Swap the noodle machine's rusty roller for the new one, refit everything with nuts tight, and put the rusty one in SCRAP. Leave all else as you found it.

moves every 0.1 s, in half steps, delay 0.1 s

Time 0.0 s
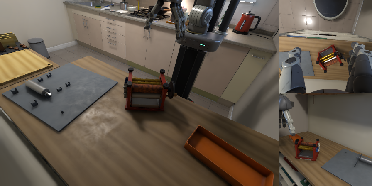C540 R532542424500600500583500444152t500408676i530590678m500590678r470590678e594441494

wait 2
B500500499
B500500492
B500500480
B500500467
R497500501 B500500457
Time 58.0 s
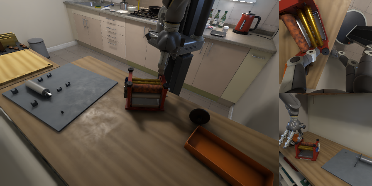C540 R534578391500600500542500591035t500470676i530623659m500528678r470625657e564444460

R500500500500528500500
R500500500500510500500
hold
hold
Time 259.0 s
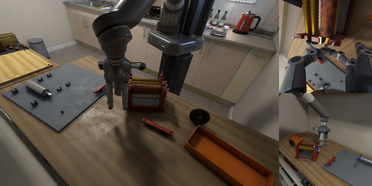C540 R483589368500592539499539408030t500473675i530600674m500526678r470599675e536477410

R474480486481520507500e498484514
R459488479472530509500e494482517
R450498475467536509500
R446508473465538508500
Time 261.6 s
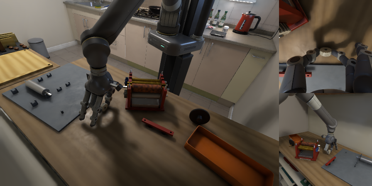C540 R465611357499600497452497412035t500470675i530600674m500528678r470599675e525481410

Rt500492500i500514491m500508500r500514491
Rt500494500i500519487r500515491
Ri500514490m500502500r500514490
Ri500511491r500513490
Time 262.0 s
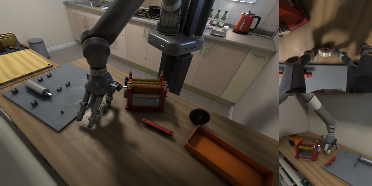C540 R465612357499600497452497412050t500463675i530615665m500536678r470613667e525481410

R500492500i500507494r500510492
R500476500
R500456500
R501442503r500501499e519474515
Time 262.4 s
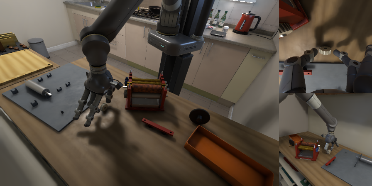C540 R465608357499600497452497412051t500462675i530624658m500536678r470624658e525480411

R502428501r500501499
R506414501502498501500
R514404502504496500500r500502498
R529404504509492500500
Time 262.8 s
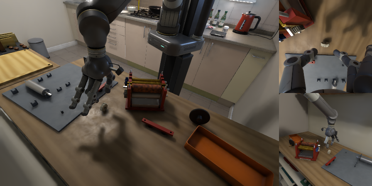C540 R466590358498600497453497412051t500462675i530624657m500536678r470623659e530473416

R548414506513486500500
R567430507519482498500
R582450509523476497500
R592470509527472495500e545494499
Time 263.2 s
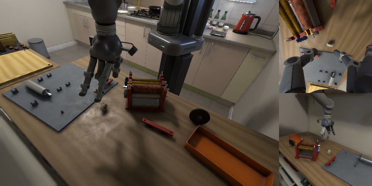C540 R478573359499600507464506407051t500462675i530624657m500536678r470623659e537465422

R601488511528472493500e544502490
R604500513528472493500
R600508513527472490500
R592514511525474489500
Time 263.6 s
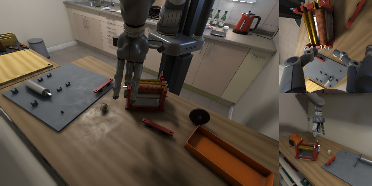C540 R500570363499597526485526405051t500462675i530624657m500536678r470623659e547463422

R573520509521480492500
R548524506513488495500
R525518503508494497500
R508508502503498497500
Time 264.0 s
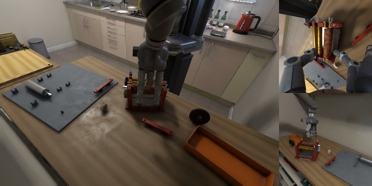C540 R513574365499592538499538408051t500462675i530624657m500536678r470623659e551466419

hold
hold
hold
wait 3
R501512503
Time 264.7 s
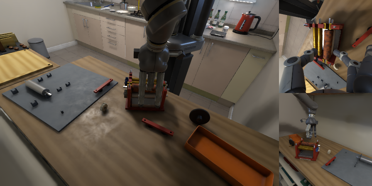C540 R514575365500592539500539408051t500462675i530624657m500536678r470623659e551467418

R501526507
R500538509
R500544509
R500542509
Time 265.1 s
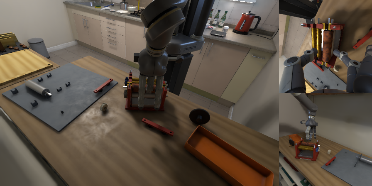C540 R514580366500592539500539408051t500462675i530624657m500536678r470623659e551468417

R499534511
R499526511
R499518506e506504496
R500508504e508502497
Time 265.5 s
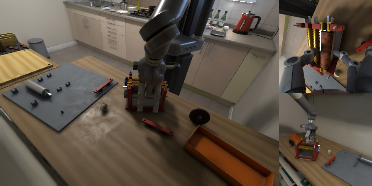C540 R514588368500592539500539408051t500462675i530624657m500536678r470623659e551470415

hold
hold
hold
Rt500508501m500491500r500502498
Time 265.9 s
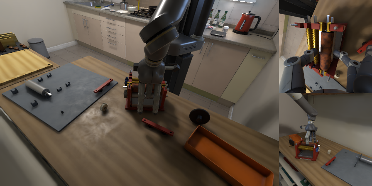C540 R514589368500592539500539408051t500462675i530624657m500536678r470623659e552470414

R500500500t500511501m500488500
Rt500511500m500488500
Rt500512500m500496500
Rt500505498i500498502m500490496r500501499
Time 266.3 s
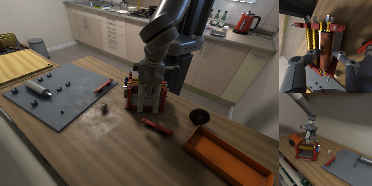C540 R514589368500592539500539408034t500471676i530624657m500528679r470622659e552470414

Rt500514494i500494505m500473489r500498501
Rt500523489i500493506m500458479r500495504
Rt500525488i500492506m500457478r500493505
Rt500527488i500492506m500456478r500494504
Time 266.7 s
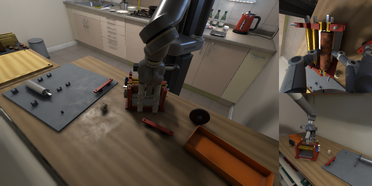C540 R514589368500592539500539408030t500473675i530619662m500527677r470615665e552470414

Ri500492506r500496503
Ri500492505
Rt500526489i500492505r500502499
Ri500492505
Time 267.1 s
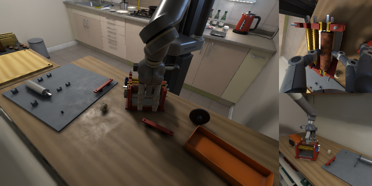C540 R514589368500592539500539408030t500474675i530609669m500527677r470608670e552470414

Ri500492505r500499500
hold
Ri500496502r500499501
R499496502r500495503
